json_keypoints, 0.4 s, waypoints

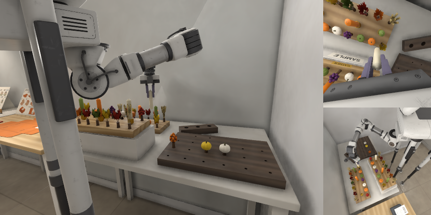R 643 216 233, 0 0 -100, 81 -59 0, 21. Base. Camera 49 -531 382, 65 72 -23, 73 -68 -5
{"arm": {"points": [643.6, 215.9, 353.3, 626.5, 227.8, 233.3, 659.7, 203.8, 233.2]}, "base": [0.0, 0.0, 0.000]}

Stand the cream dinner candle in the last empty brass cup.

{"arm": {"points": [598.6, 365.2, 348.7, 583.7, 375.7, 228.8, 612.1, 355.2, 228.6]}}
